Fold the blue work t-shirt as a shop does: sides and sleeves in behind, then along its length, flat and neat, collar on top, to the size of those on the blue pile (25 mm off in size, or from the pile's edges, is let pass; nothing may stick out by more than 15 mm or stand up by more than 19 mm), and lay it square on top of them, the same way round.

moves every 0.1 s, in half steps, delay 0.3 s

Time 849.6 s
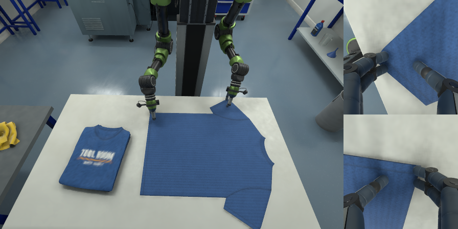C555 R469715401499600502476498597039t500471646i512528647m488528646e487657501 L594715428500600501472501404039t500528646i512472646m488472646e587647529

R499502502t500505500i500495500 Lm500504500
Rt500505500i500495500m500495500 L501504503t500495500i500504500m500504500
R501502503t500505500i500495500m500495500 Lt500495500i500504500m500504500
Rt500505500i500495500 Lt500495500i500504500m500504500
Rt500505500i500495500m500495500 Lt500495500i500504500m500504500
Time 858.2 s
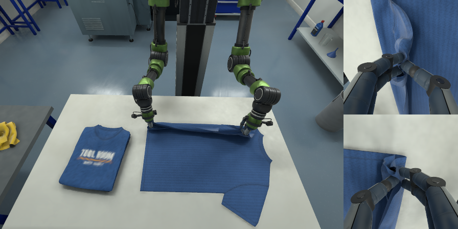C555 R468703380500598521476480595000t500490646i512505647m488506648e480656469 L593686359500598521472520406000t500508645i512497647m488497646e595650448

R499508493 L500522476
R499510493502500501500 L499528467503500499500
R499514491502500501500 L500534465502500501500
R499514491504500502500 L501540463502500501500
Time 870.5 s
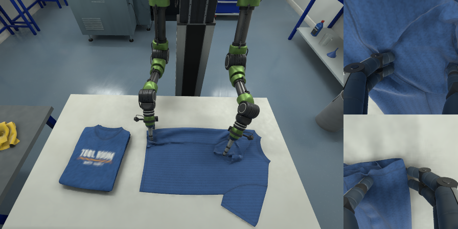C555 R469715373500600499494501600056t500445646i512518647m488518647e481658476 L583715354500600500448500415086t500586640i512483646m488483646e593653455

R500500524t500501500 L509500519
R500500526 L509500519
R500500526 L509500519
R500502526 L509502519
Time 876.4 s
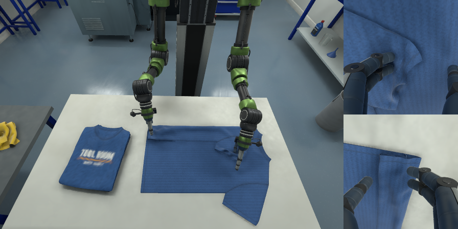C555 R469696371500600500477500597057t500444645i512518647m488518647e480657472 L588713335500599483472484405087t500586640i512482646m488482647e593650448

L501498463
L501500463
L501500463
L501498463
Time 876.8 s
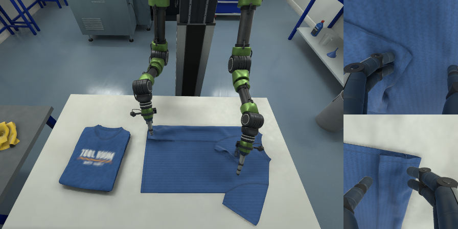C555 R469696371500600500477500597057t500444645i512518647m488518647e480657472 L588713329500599483472484405087t500586640i512482646m488482647e593647441

L501498463
L500498465
L501494463
L502490466
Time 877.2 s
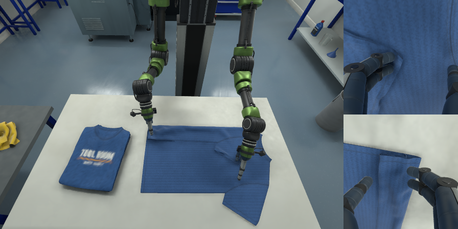C555 R469696371500600500477500597057t500444645i512518647m488518647e480657472 L588713323500599483472484405087t500586640i512482646m488481647e593643434

L501482468
L501478472
L501472478
L499470487
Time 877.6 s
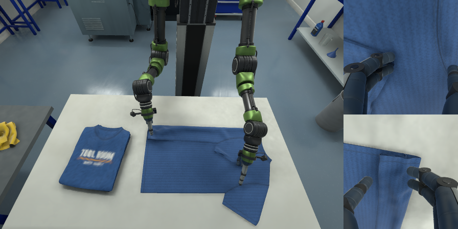C555 R469696371500600500477500597057t500444645i512518647m488518647e480657472 L589713317500599483472483406087t500586640i512482646m488481647e593638427

L499466491
L500464496
L502466496
L500470500
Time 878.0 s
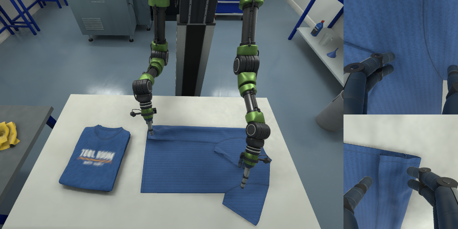C555 R469696371500600500477500597057t500444645i512518647m488518647e480657472 L589709313500599483472483405087t500586640i512482646m488481647e594634423

L500476500
L499482502
hold
hold
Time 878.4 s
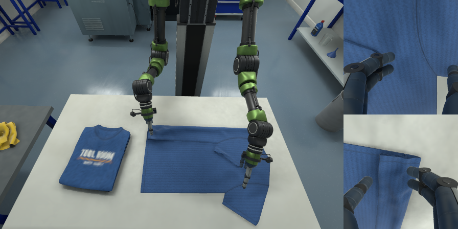C555 R469696371500600500477500597057t500444645i512518647m488518647e480657472 L589704312500598483472483406087t500586640i512482646m488481647e594635424

hold
hold
R501496498t500509500i500507500m500507500 L501494503t500481505i500493500m500494500
R501492494t500512500 L501488503502500501500t500477505
R501484483t500512500 L501478503
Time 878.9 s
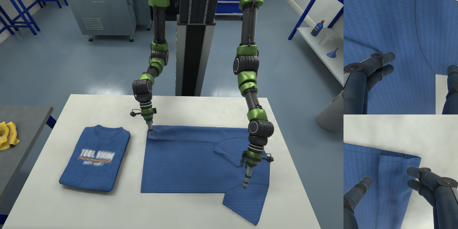C555 R469696371500600500477500597057t500444645i512518647m488518647e480657472 L588703312500598483472483406087t500586640i512482646m488481647e593635424

R502476475t500512500 L503470503504500500500t500487500i500497500m500497500
R502468464t500512500 L502460505506500501500t500488500
R503462458t500512500 L504452506509500499500t500488500
R502458451t500512500 L504446506509500499500t500487500
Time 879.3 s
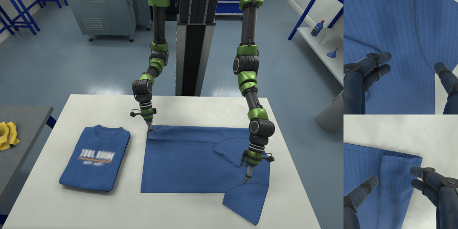C555 R469695370500600500477500597051t500456645i512524647m488524647e480657471 L589701312500599483472484405071t500564645i512476646m488476647e594635424

R501456448t500502499i500498499m500498499 L504444506509500499500t500488500
R501456446t500505498i500494498m500494498 L503444508511500500500t500488500
R501456446t500501500i500499500m500499500 L501444507511500500500t500488500
R503454447t500508499i500496499m500496499 L501442507511500500500t500488500
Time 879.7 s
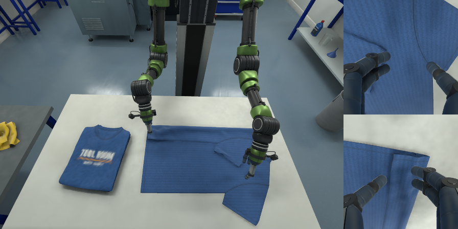C555 R469690363500600500477500597038t500470646i512525647m488525647e479655464 L589694313500599488472488405057t500549645i512475646m488475647e594634423

R503454447t500512497i500493498m500494498 L504442506509500499500t500488500
R503454449t500501501i500503501m500503501 L504442506509500499500t500495500m500501500
R503456449i500505501 L504444506509500499500t500497499i500503499m500504499
R503460453 L502450505509500499500t500497500i500499500m500500499
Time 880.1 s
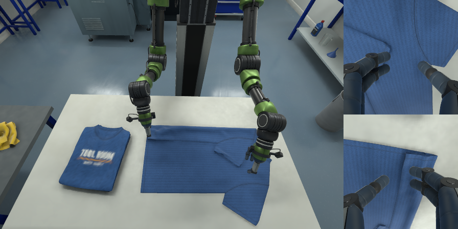C555 R469683354500600500477500597030t500474644i512521646m488521646e478653455 L589686314500600493472493404043t500535645i512475646m488475647e594633422

R502464460t500498501 L502456505509500499500t500495499i500503499m500502499
R502472470m500501500 L502466505t500490498i500506499m500506499
R500480480 L502474505t500498501i500499501m500498501
Lt500497500i500501500m500501500
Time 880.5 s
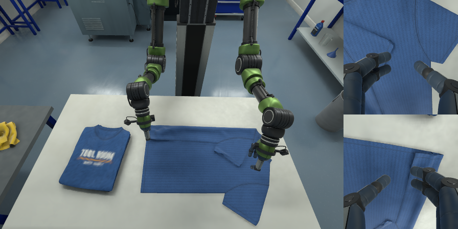C555 R470677346500600500477500597033t500474645i512524646m488524647e477649446 L590678314500600497472497404036t500530645i512476646m488477646e594631420

Lt500502501i500496501m500496501
R500496500 L501496503
hold
hold
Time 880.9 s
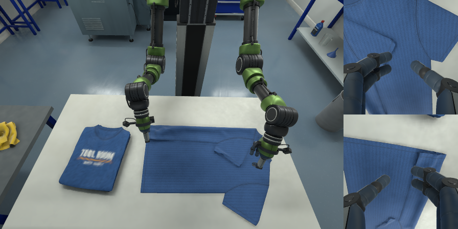C555 R470674343500600500477500597034t500474646i512525646m488525647e477647441 L590674315500600499472500404030t500525645i512478646m488478646e594630418

Lm500499500
hold
B505500500
B514500499
B525500498
L500504496502500501500 B534499497
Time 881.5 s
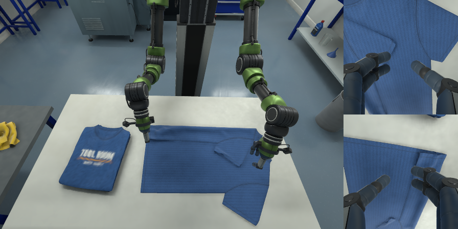C555 R470674343500600500477500597034t500474646i512525646m488525647e477646441 L590674315500600500472500404033t500526645i512476647m488475647e594629418

B542499496
B548499496
B550499495
L500496504 B550499496
